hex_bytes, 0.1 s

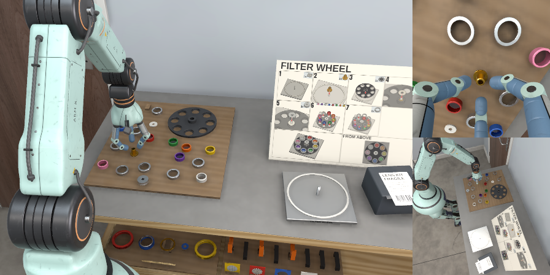R -246 777 939, 0 100 -1, -94 0 33, 30, tips 0 -24 146, 19 11 145, -19 11 145. Base. Camera 829, -1 63 78, 100 2 0

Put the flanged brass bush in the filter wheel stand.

800804842800800800BF6800800800800800800800800800800800800
